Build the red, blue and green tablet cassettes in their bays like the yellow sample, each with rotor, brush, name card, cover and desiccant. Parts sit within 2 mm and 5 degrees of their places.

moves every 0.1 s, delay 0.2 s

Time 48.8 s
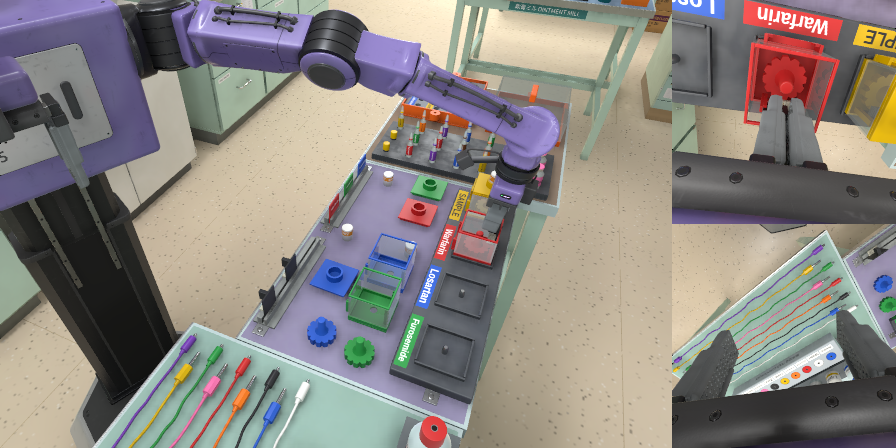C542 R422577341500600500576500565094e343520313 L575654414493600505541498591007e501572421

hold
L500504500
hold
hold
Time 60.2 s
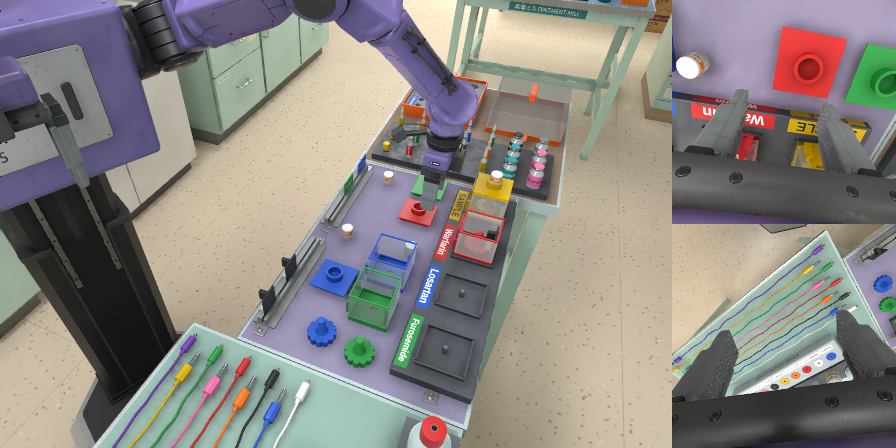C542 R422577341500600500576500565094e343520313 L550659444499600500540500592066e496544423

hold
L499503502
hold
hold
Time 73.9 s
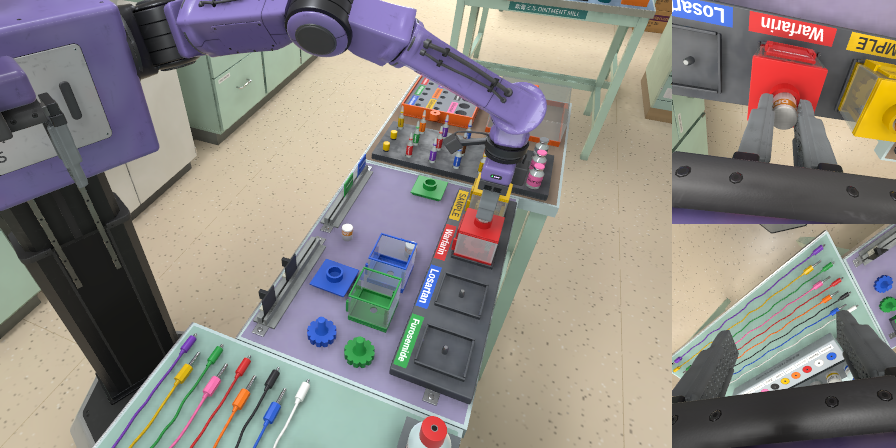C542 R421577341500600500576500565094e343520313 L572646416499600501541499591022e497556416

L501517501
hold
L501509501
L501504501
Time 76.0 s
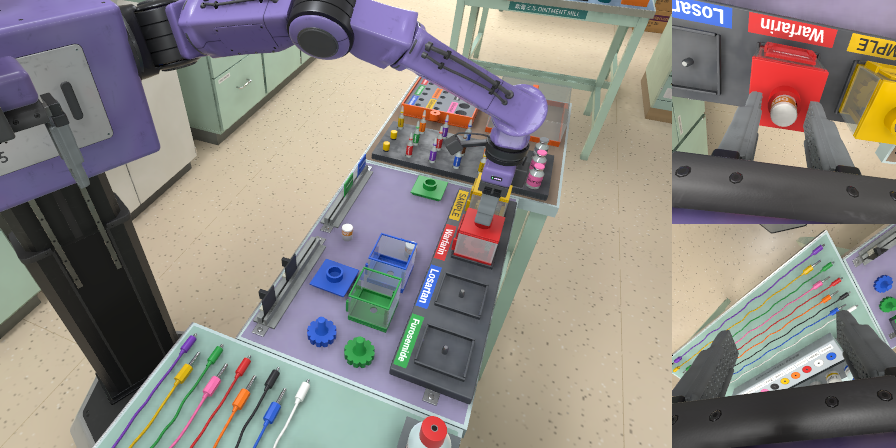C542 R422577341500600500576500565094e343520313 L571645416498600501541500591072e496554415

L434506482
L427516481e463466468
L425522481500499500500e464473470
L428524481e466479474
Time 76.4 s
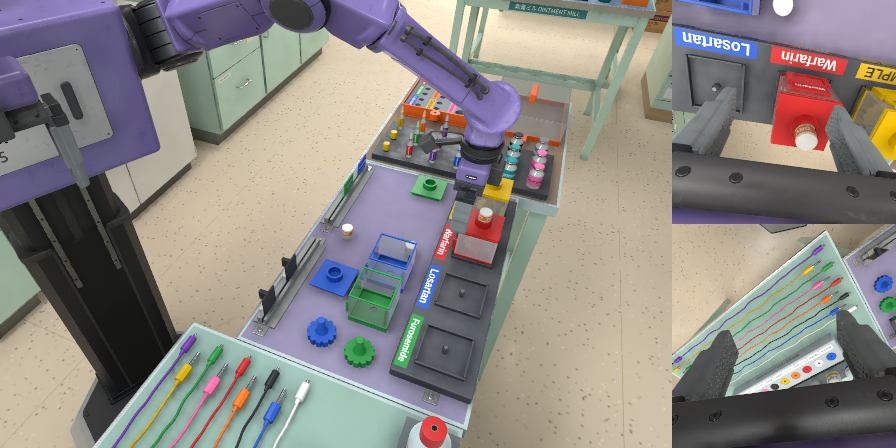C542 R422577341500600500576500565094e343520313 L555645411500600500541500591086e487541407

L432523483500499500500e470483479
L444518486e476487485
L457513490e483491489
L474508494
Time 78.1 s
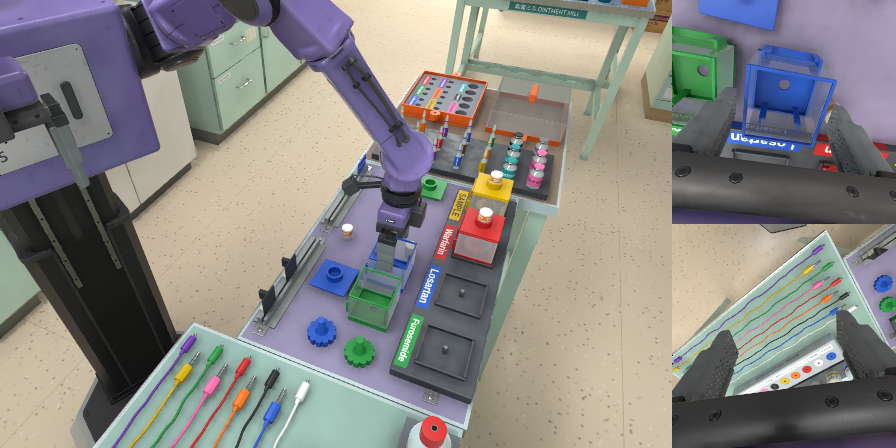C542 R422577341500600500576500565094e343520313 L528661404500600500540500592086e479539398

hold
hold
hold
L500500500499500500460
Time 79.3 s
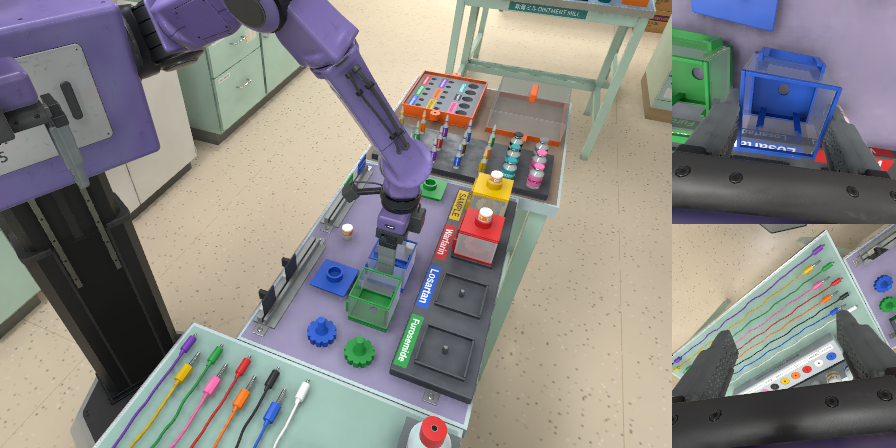C542 R422577341500600500576500565094e343520313 L528662404500600500540500592073e479539398

L534460481498500499500e494493500
L548470474496500498500e507506503
L557483470495500498500e518519505
L560495469495501498500
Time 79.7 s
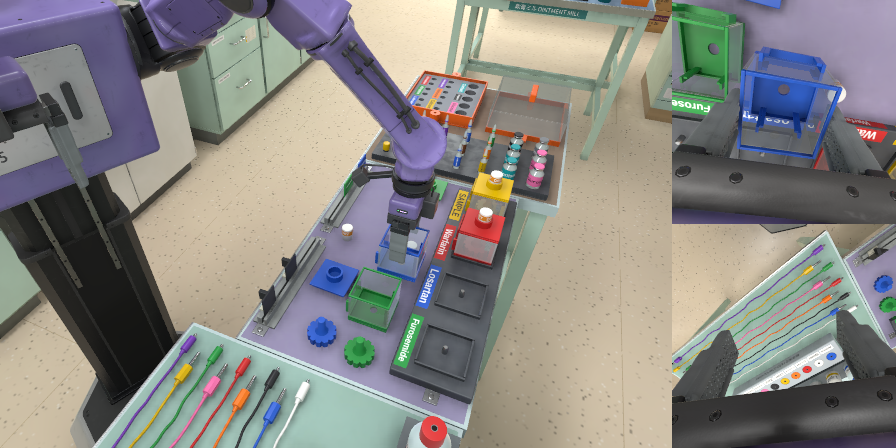C542 R421577341500600500576500565094e343520313 L536650399501600498540501592073e476536398

L559502469495500498500
L550507474496500498500
L536510480497500498500
L522510488
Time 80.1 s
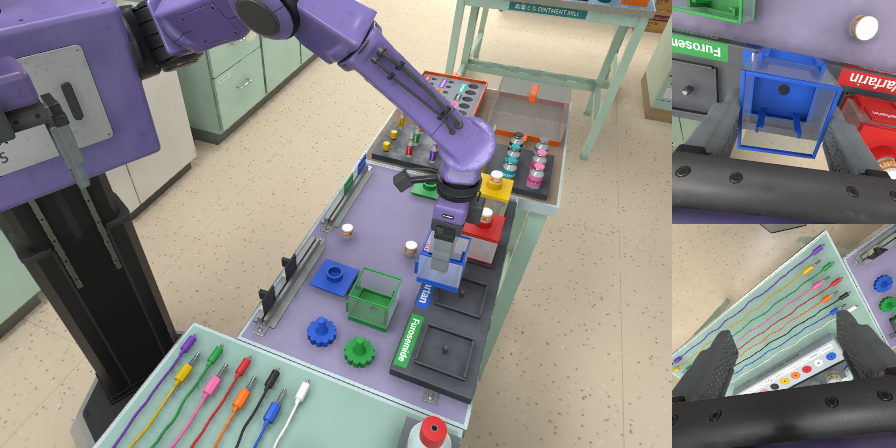C542 R422577341500600500576500565094e343520313 L553650390502600494540505591073e484545400

L511507493
hold
hold
hold
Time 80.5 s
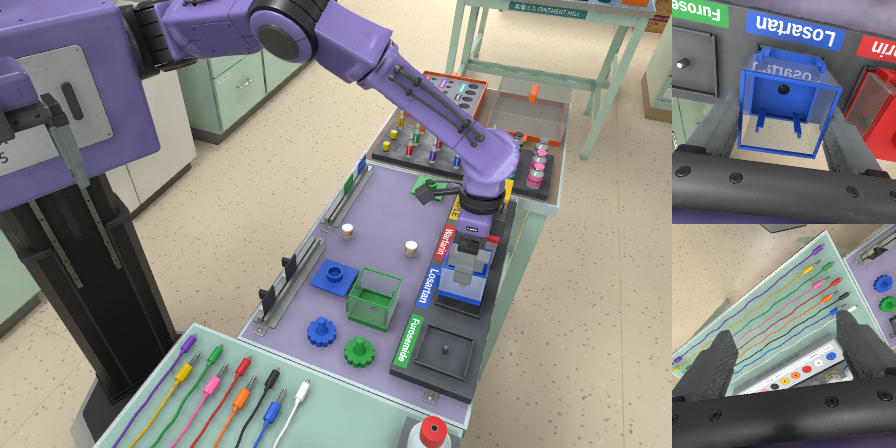C542 R422577341500600500576500565094e343520313 L559652387503600492540506591073e487551401

hold
L500503500
L501506500
L501509500
L501509500
L500508500
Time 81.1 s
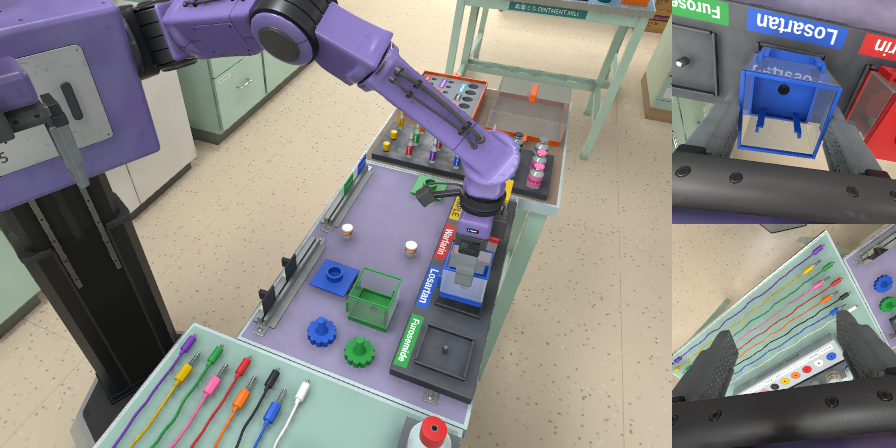C542 R422577341500600500576500565094e343520313 L559653387503600492540506591073e488552402

L500507500
L499505501
L499504502
L499504502
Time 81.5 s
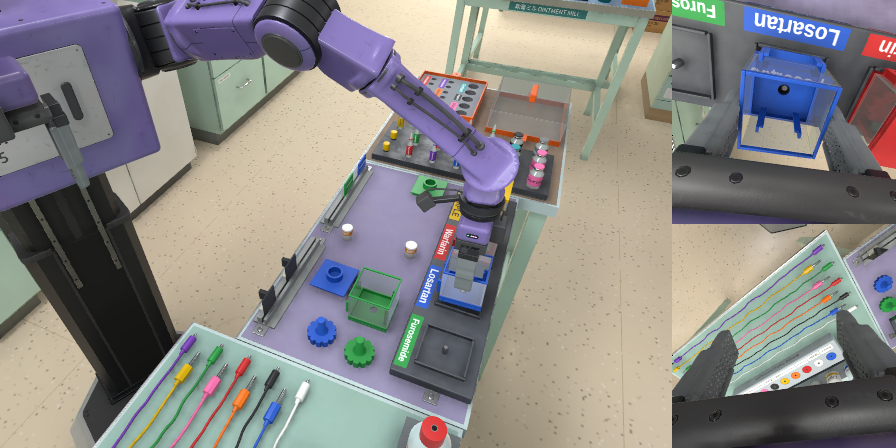C542 R422577341500600500576500565094e343520313 L559656387503600492540506591073e489554402

L499504501
L500504499503500501500
L501504497505500502500
L502504496507500502500
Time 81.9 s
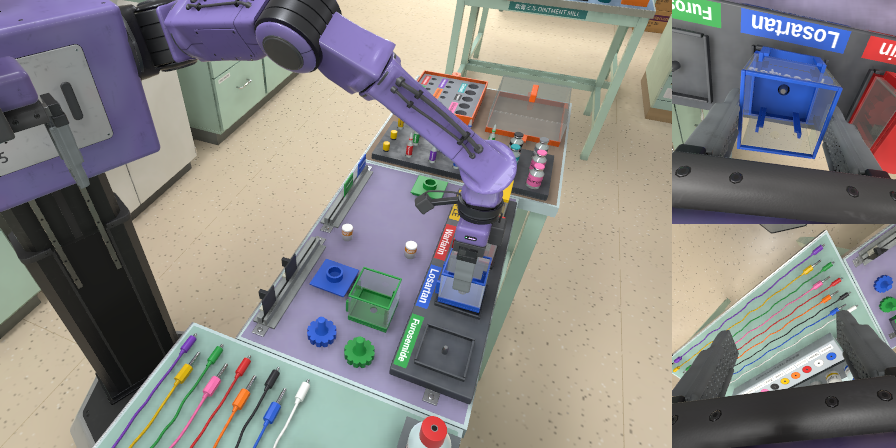C542 R422577341500600500576500565094e343520313 L559657387503600492540506591073e489555402

L501505497507500502500
hold
hold
hold
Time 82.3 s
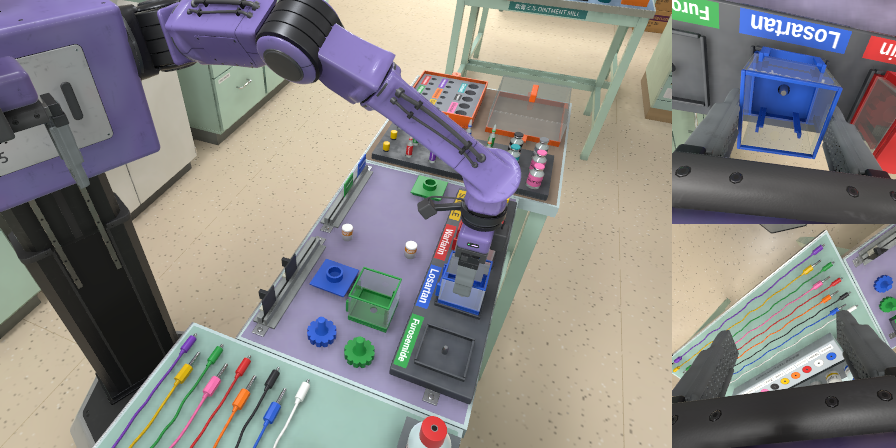C542 R422577341500600500576500565094e343520313 L559658386501600499540501592073e489559400

hold
hold
hold
L500501499500500500510
hold
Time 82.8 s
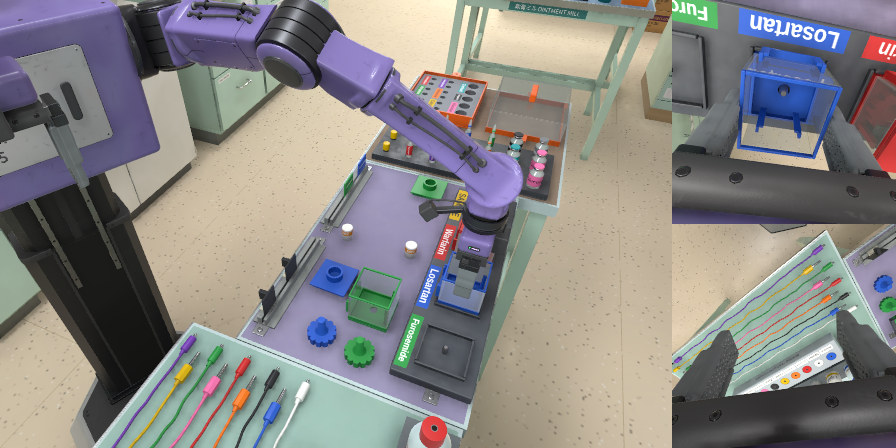C542 R422577341500600500576500565094e343520313 L559659386500600500540500592073e489559400

hold
L500500500
L500496500
L500490500
L498478499
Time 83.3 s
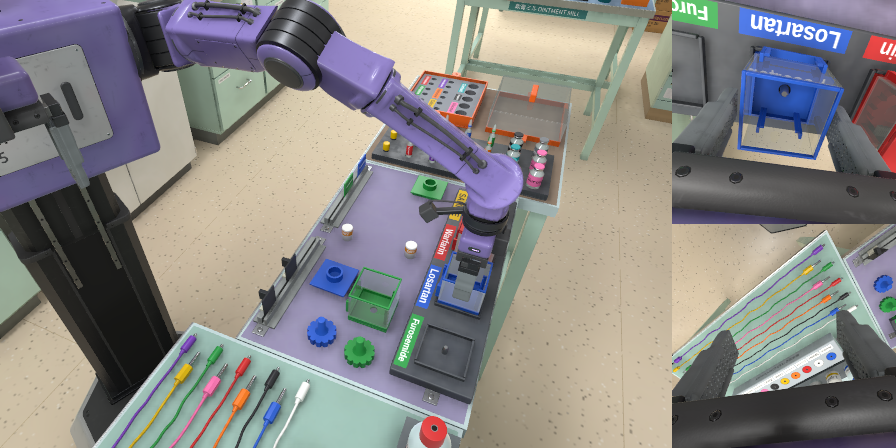C542 R422577341500600500576500565094e343520313 L559659386500600500540500592083e489560400

L493464498e490473495
L481459495500500500470e479462490
L463463490e468456483
L447476486e460457479
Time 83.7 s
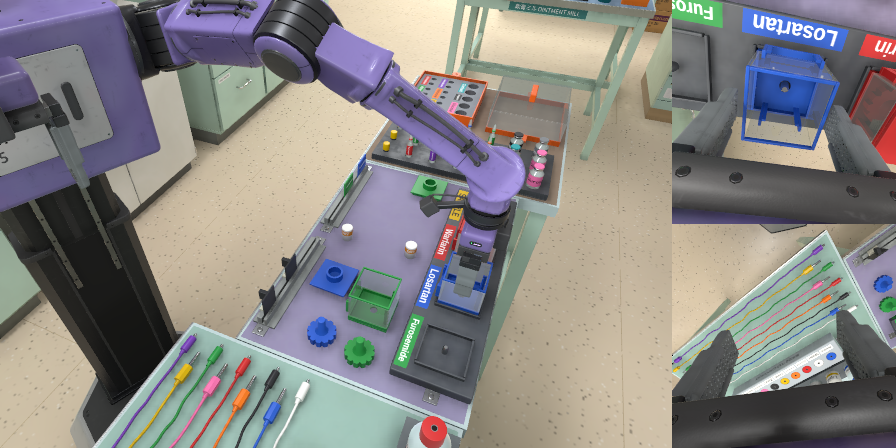C542 R422577341500600500576500565094e343520313 L558653386501600500540500592083e486553399

L436490483e456463477
L431502481e455471477
L429510481e455477478
L428513481e457481481
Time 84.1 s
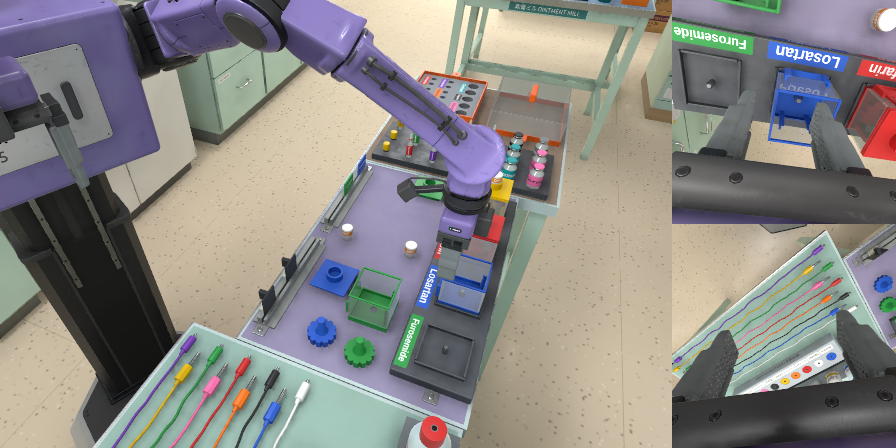C542 R422577341500600500576500565094e343520313 L544645382501600500540500592053e474541393

L428514482e463480489
L428514482e471478498
L428514481e479477504
L431515482500500501500e485480506
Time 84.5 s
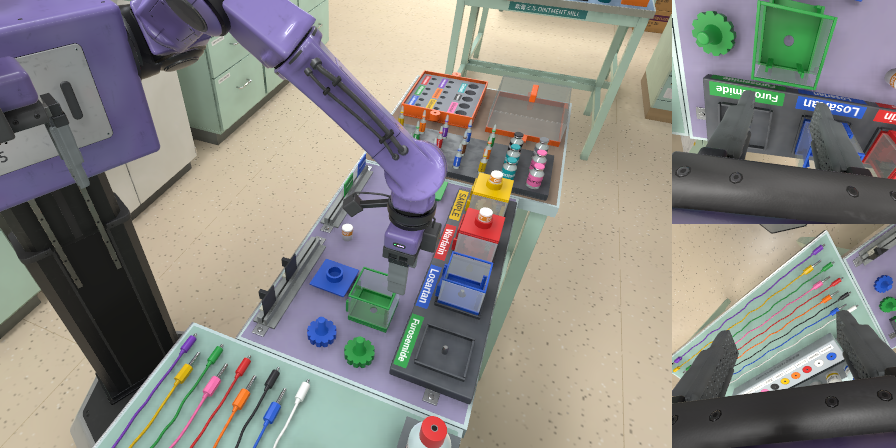C542 R422577341500600500576500565094e343520313 L523649376501600500540500592053e462535388

L435516482e489485505
L446517485e492492502
L460516488e495499499
L475513492
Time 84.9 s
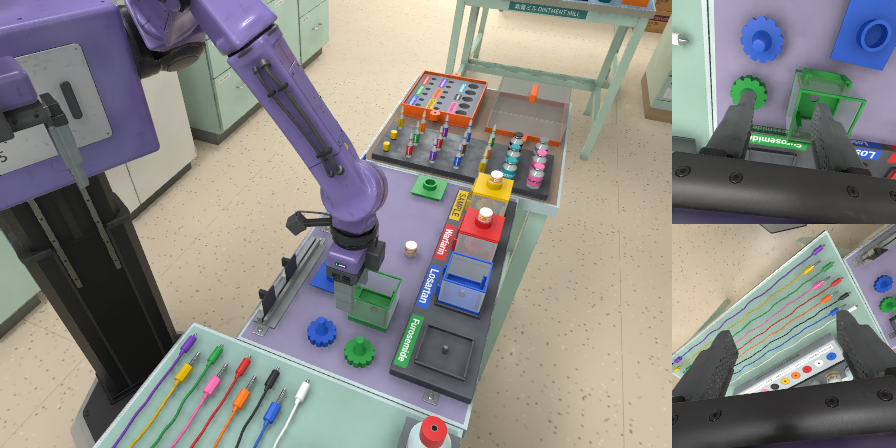C542 R422577341500600500576500565094e343520313 L503654371501600500540500592053e458530390

L486509496
hold
L498502500
hold
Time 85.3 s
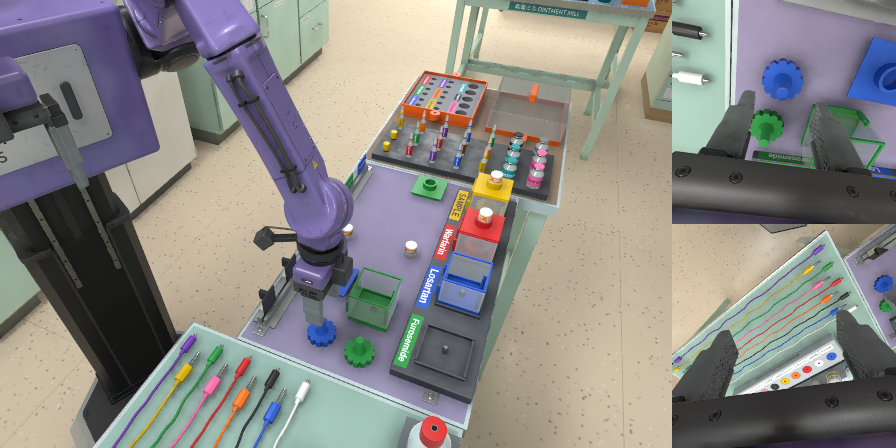C542 R422577341500600500576500565094e343520313 L495657368500600500540500592053e457530389

hold
L500508500500500500476
L501516500
L501526500
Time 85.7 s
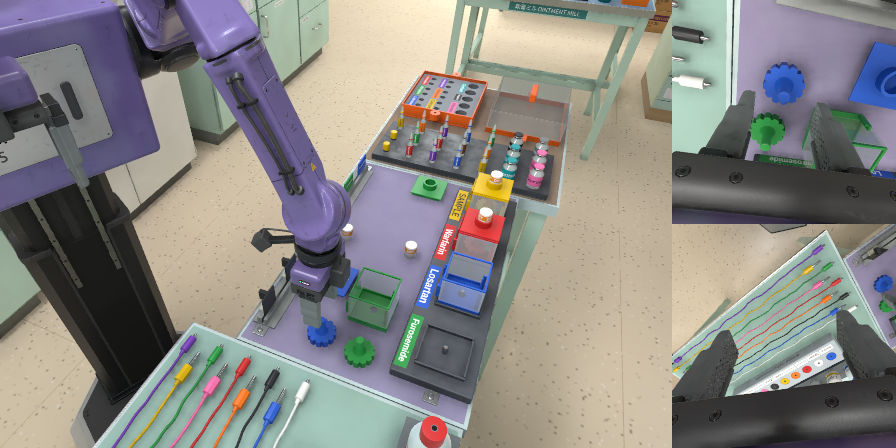C542 R422577341500600500576500565094e343520313 L494658368500600500540500592036e457530389

L501530500
L500529500
L500524500
L500515500500500500500
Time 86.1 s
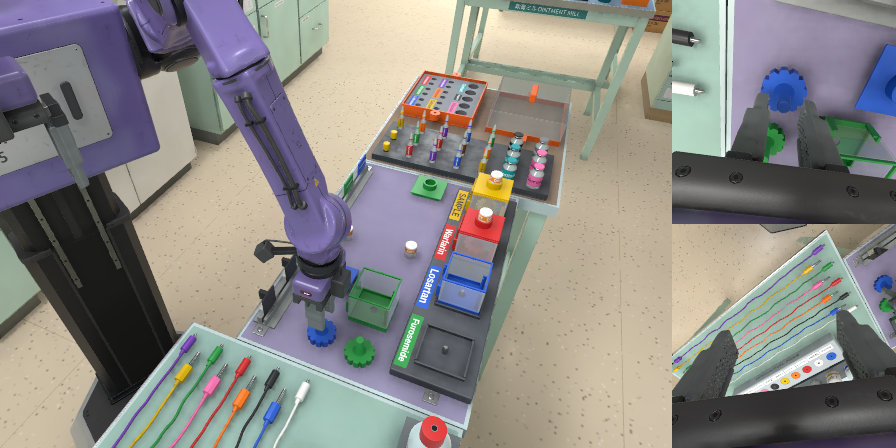C542 R422577341500600500576500565094e343520313 L495666368500600500540500592029e461536387

hold
hold
hold
hold
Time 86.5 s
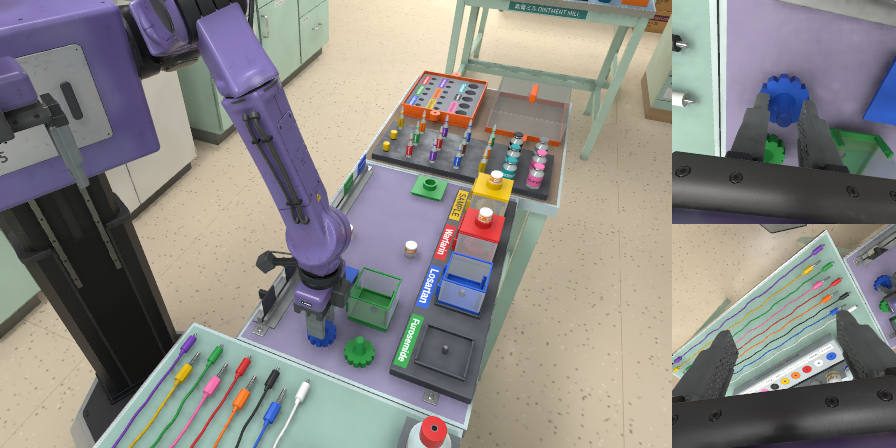C542 R422577341500600500576500565094e343520313 L495670368500600500540500592029e462539386

L500500500500500500471
hold
hold
hold
L499496500
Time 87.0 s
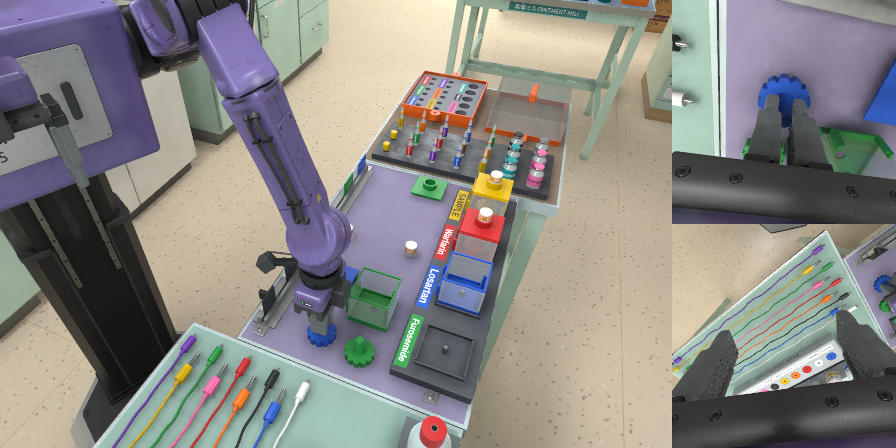C542 R422577341500600500576500565094e343520313 L495670368500600500540500592012e462539386

L499489500
L501475501
L503458501
L510445503
L521437506
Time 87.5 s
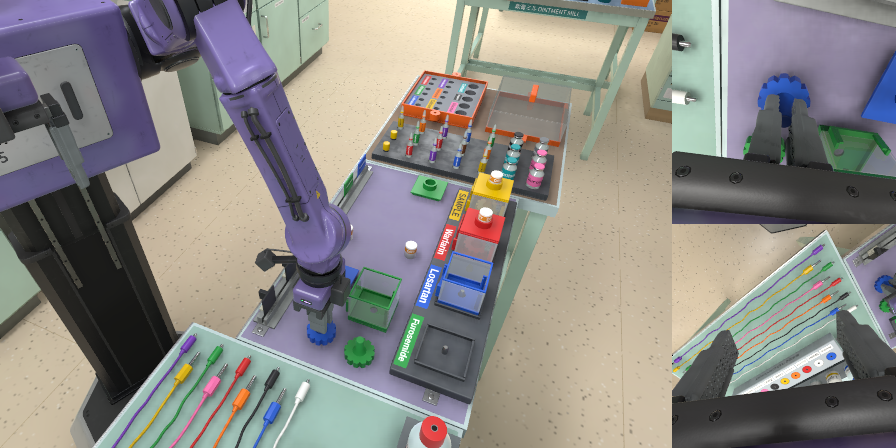C542 R422577341500600500576500565094e343520313 L495666368500600500540500592012e460535387

L536442511
L551454515501501501500
L564469519500502501500e524498517
L572483521e535509514
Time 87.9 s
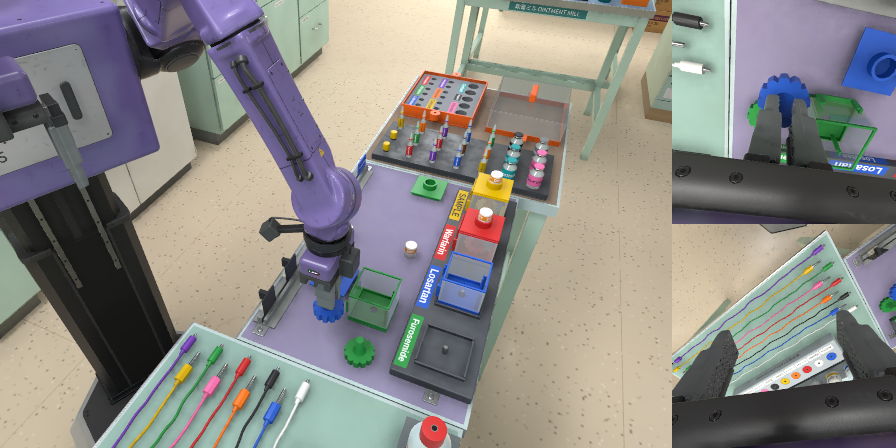C542 R421577341500600500576500565094e343520313 L501649370500600500540500592012e458525394

L576492522500502500500e541517513
L577497522
L577498522
L577499523500501499500
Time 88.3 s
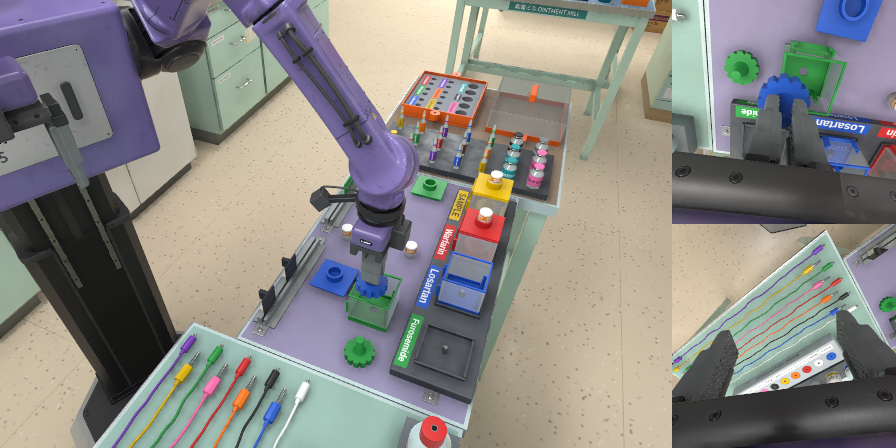C542 R422577341500600500576500565094e343520313 L521643375499600500542501591012e469529398

L575500522500502499500
L572502522
L562505519
L547508514
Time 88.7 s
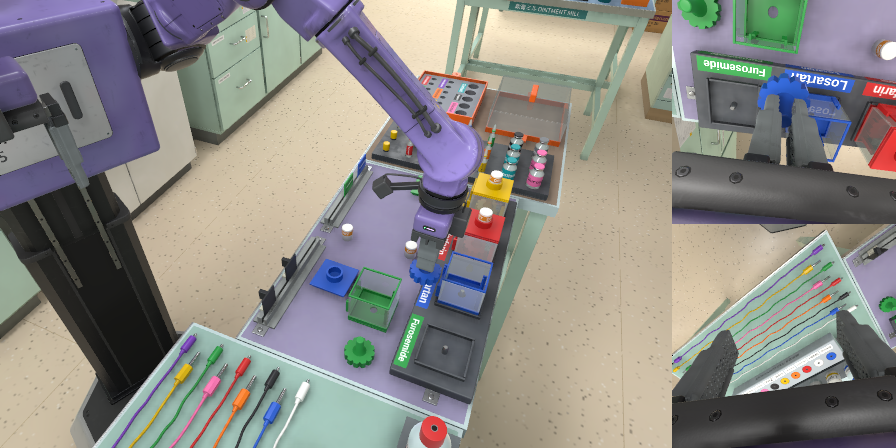C542 R422577341500600500576500565094e343520313 L544642382499600500543501590012e483538404

L530509509
hold
L506504501500500499500
L502501500
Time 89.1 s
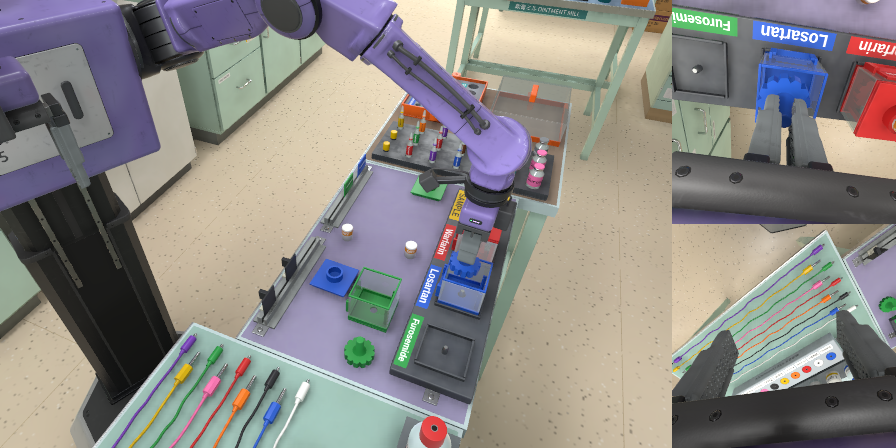C542 R422577341500600500576500565094e343520313 L558645386499600500544500590012e490547407

hold
hold
L500505500
L500512500
L500521499
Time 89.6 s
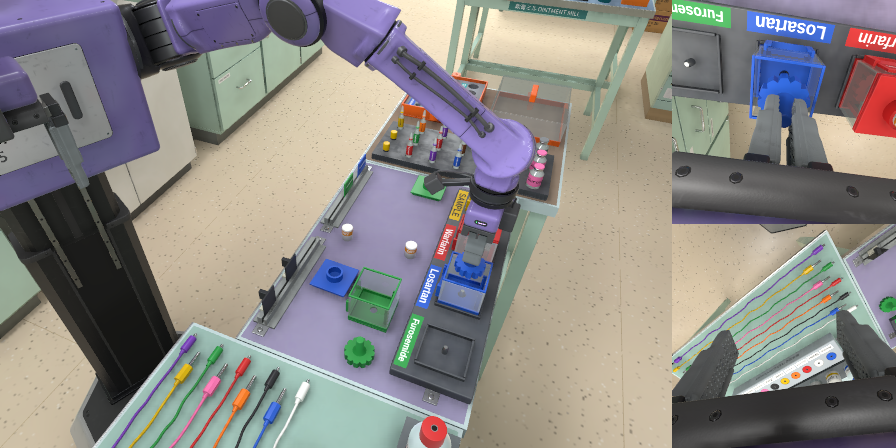C542 R422577341500600500576500565094e343520313 L559645386500600500544500590012e490548407

L500529499
L501533500
L500535500
L500530500
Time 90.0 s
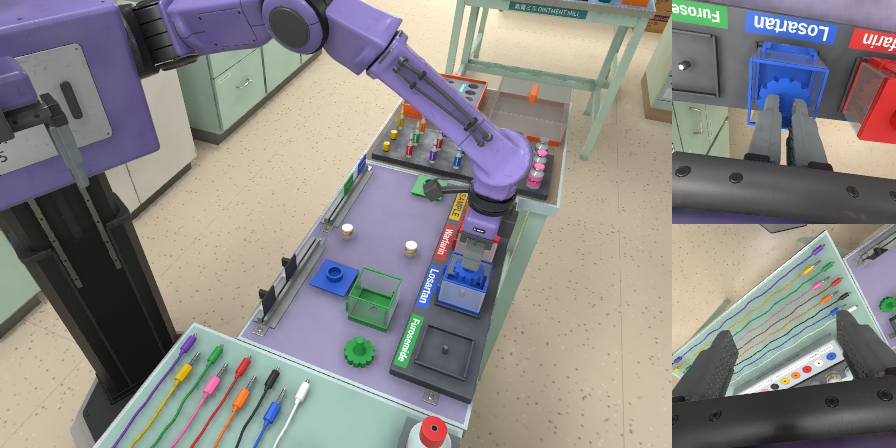C542 R422577341500600500576500565094e343520313 L559651386500600500544500590012e492553407

L500524500
L500517500
L499514500
L499511500
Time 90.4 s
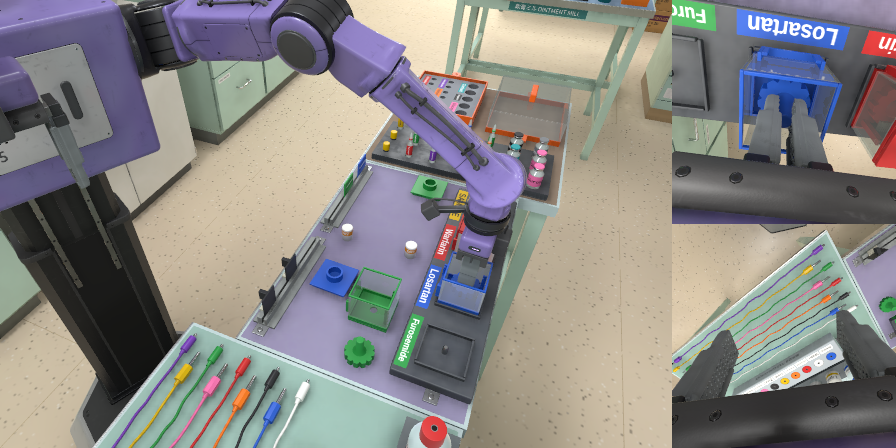C542 R422577341500600500576500565094e343520313 L559660386500600500544500590012e493559407

L500509500
hold
hold
hold
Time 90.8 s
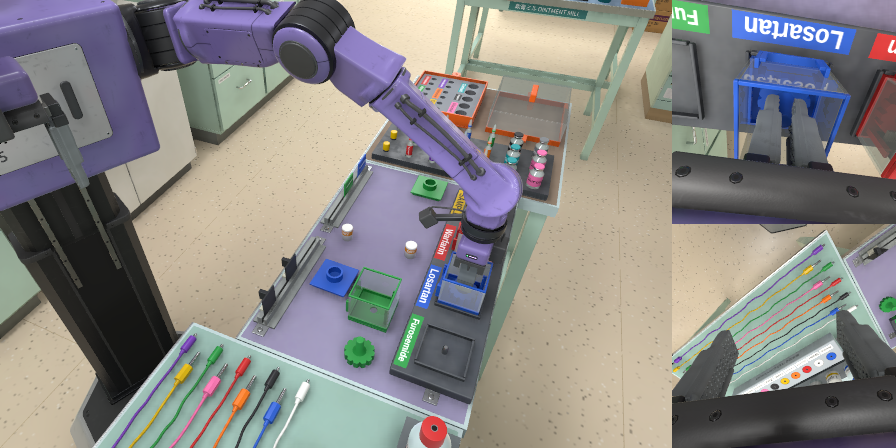C542 R422577341500600500576500565094e343520313 L559664386500600500544500590012e493561406

hold
hold
L500502500500500500510
hold
L500501500
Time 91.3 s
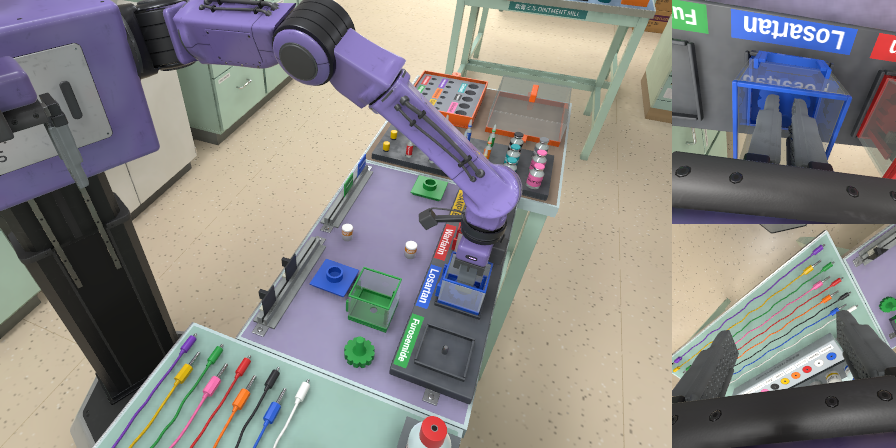C542 R422577341500600500576500565094e343520313 L559664386500600500544500590012e493561406

hold
L500495500
L500488500
L500477500
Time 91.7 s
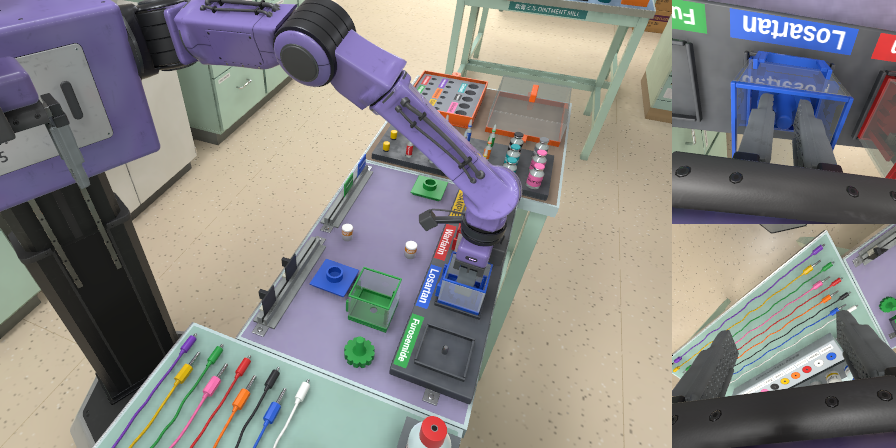C542 R422577341500600500576500565094e343520313 L559664386500600500544500590022e493561406

L500465500
L493455501e488462498
L481450503
L464454506500500501532
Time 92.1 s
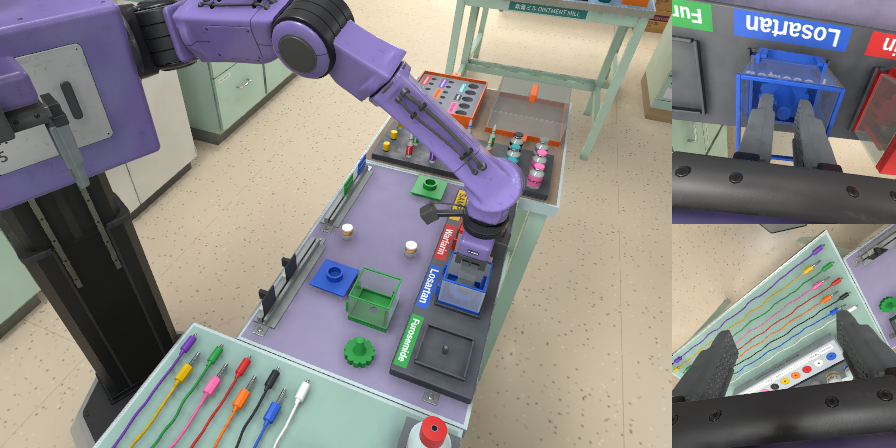C542 R422577341500600500576500565094e343520313 L560658386500600500544500590022e492555407

L447465509501499501500
L434479512501499502500
L426491513
L423499514501499502500
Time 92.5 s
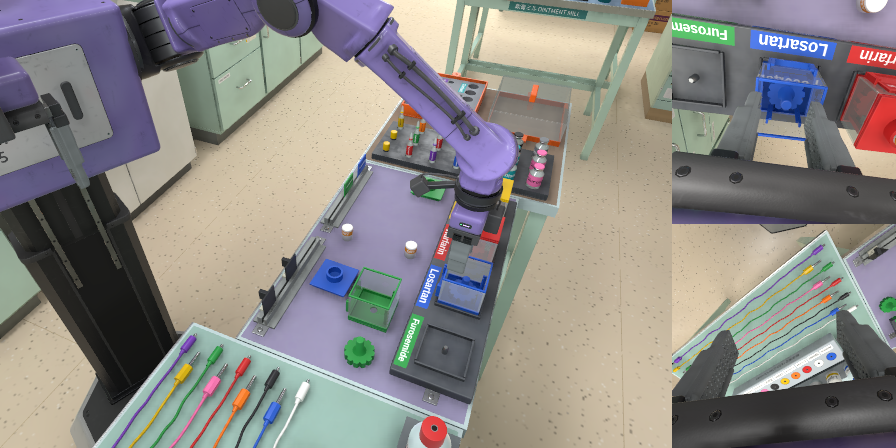C542 R422577341500600500576500565094e343520313 L550645387500600500544500590054e484537406

L422503514501499502500
L422505514501499502500
L422506514501499502500
L421506514501499502500e466475499
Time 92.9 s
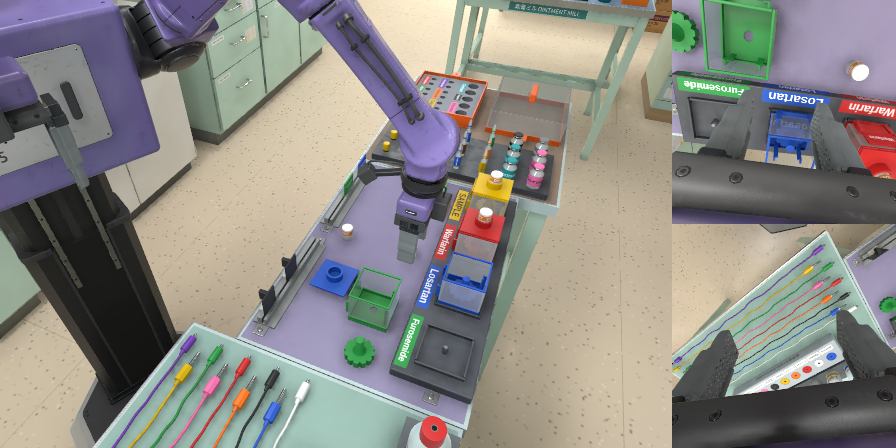C542 R422577341500600500576500565094e343520313 L528644391499600500543500590054e473525405

L421506514501499502500
L422506514501499502500
L423506514501499502500
L426509514501499502500
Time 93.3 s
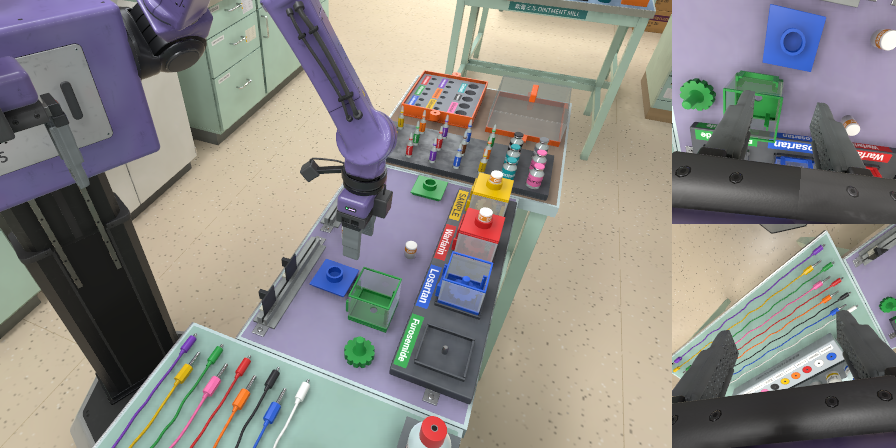C542 R422577341500600500576500565094e343520313 L505646395497600501542500591054e463518406

L431514513501499502500
L444518511
L461520507
L477518504
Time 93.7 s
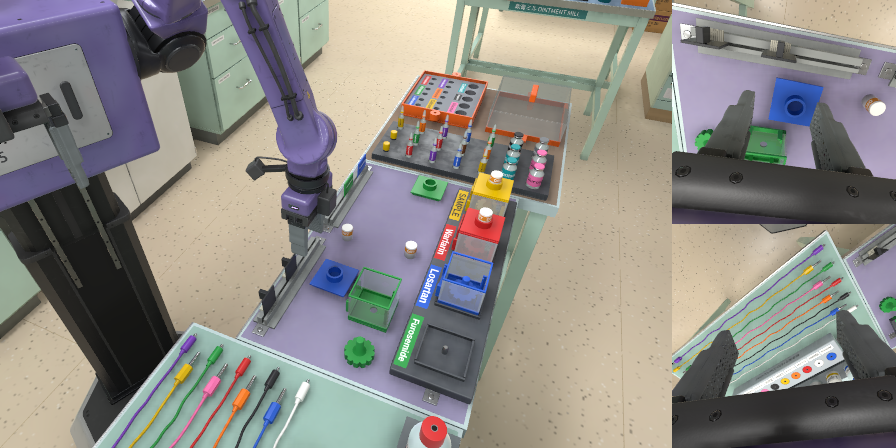C542 R422577341500600500576500565094e343520313 L483649399496600502541500591054e458515407

hold
hold
hold
hold
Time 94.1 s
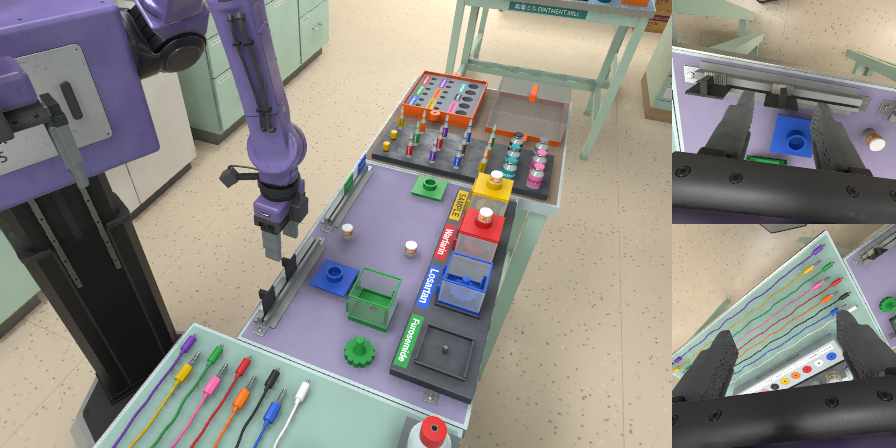C542 R422577341500600500576500565094e343520313 L476654401495600502540500592054e461517406

hold
hold
L500506500500500500470
L500512500
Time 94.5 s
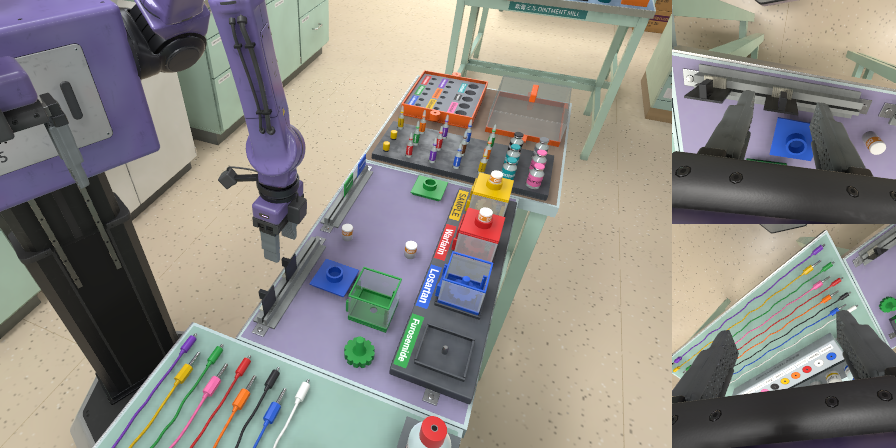C542 R422577341500600500576500565094e343520313 L475654401495600502540500592054e461517406

L500520500
L500524500
L501523500
L501518500
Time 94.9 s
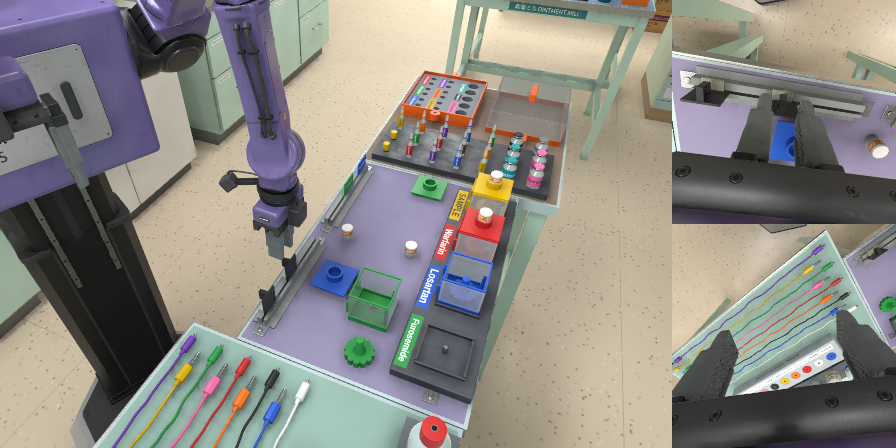C542 R422577341500600500576500565094e343520313 L475657401495600502540500592024e466520405

L500511500
L500505500
hold
hold
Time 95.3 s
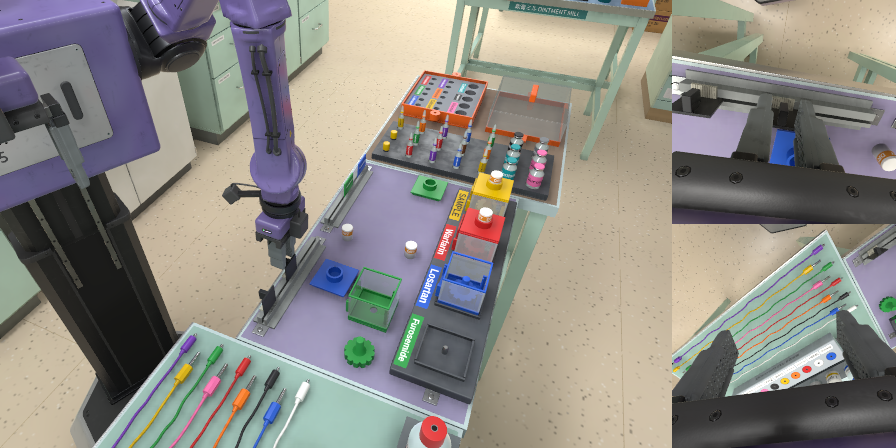C542 R422577341500600500576500565094e343520313 L475663401495600502540500591024e470524404

hold
L500500500500500500476
hold
hold
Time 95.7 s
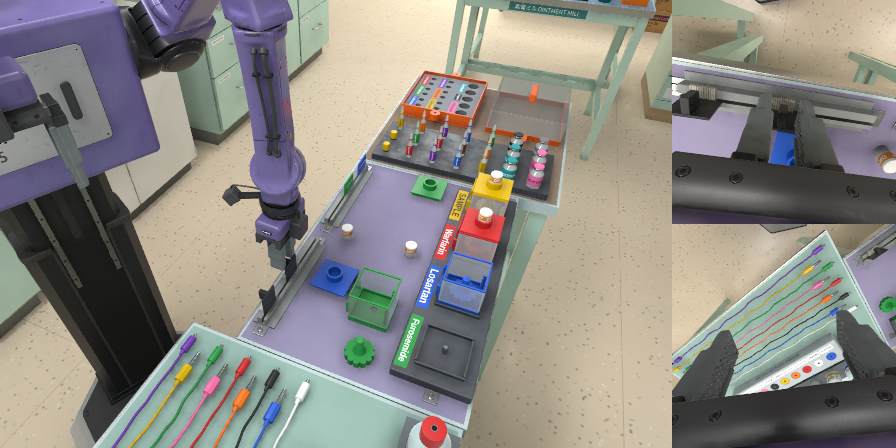C542 R422577341500600500576500565094e343520313 L475663401495600502540500591016e471524404

hold
L500496500
L500488500
L504475500
L510460498
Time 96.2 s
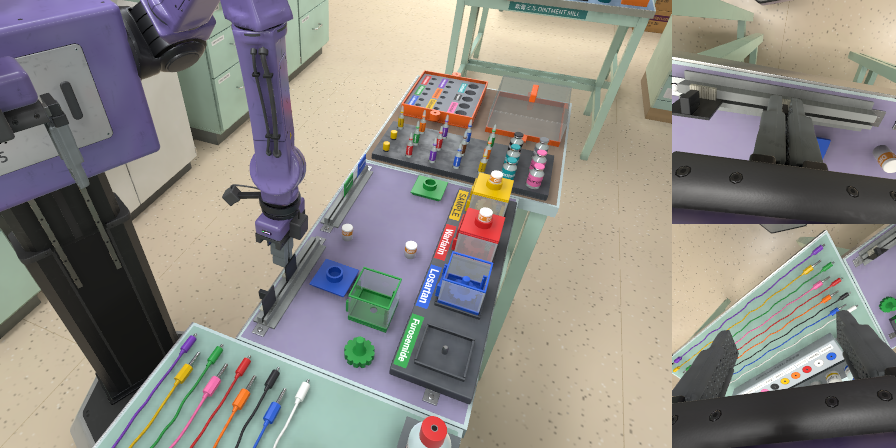C542 R422577341500600500576500565094e343520313 L475662401495600502540500591007e470524404

L525453496
L542454492501500499500
L559463489503500499500
L570474487504500499500
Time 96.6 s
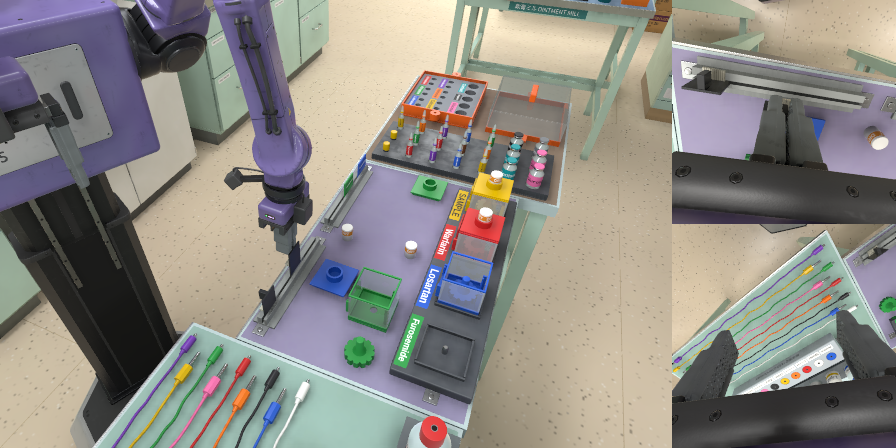C542 R421577341500600500576500565094e343520313 L481650400495600502540500591007e459515407

L577482486505500499500e507516482
L579487486504500498500e517522482
L580489486504500498500
L580490486503500497500
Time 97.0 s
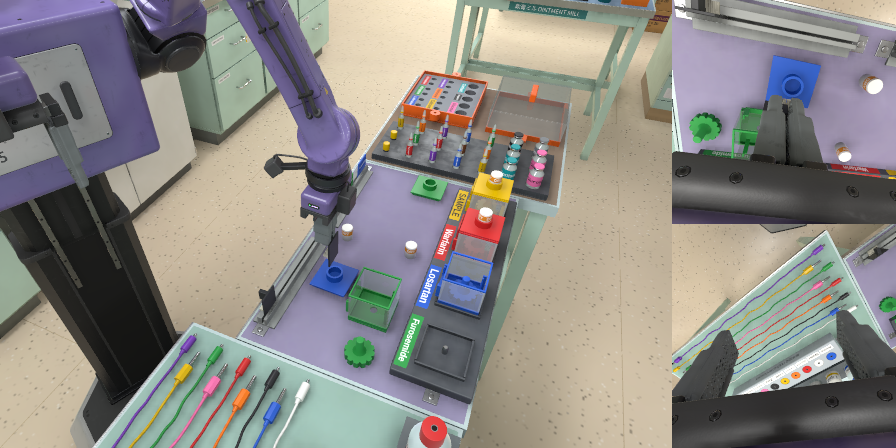C542 R422577341500600500576500565094e343520313 L502643396496600506540496591007e459518403

L580490486503500498500
L580491486503500498500
L580491485504500498500
L580491485504500498500
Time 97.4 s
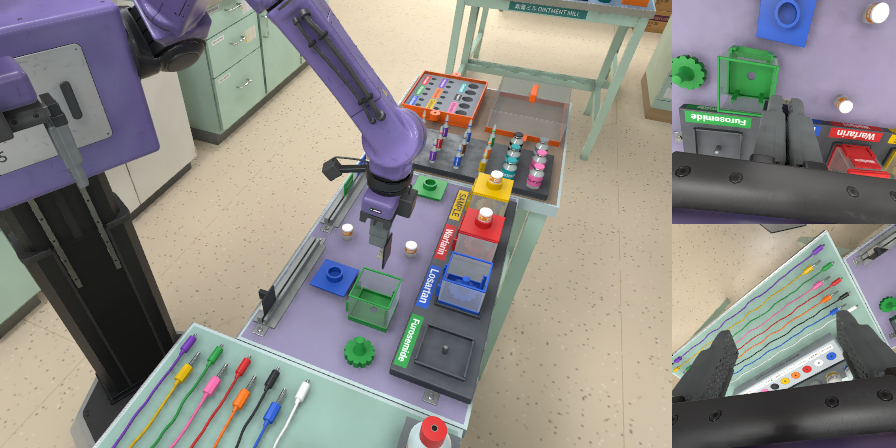C542 R422577341500600500576500565094e343520313 L525640391497600509540493591007e469527400

L578492486504500497500
L575494486
L564498489503501497500
L549504492
